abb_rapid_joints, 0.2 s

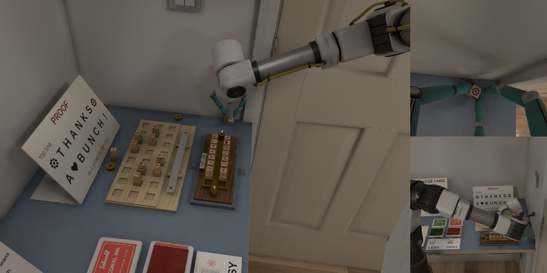R joints 31 65 -62 96 38 -77 -140, 491 -574 32, 9 -43 -90, -99 0 -10, 9, tips 0 -18 199, 5 5 199, -6 5 200. Torso joints 488. Base. Camera 138 265 691, 36 -68 -64, -86 -50 5
MoveAbsJ [31.3,65.0,-61.9,96.4,38.1,-76.9,-139.6], vmax, fine, tool0;
g_MoveTo 9.4;
Set_thumb [0.0,-18.5,199.1];
Set_index [5.1,4.6,199.1];
Set_middle [-5.8,5.3,199.7];
Set_torso [488.1];
Set_base [0.0,0.0,0.0];

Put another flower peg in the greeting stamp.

g_MoveTo 0.0;
Set_thumb [0.0,-5.4,195.1];
Set_index [0.6,-5.0,195.4];
Set_middle [-0.5,-6.5,195.1];
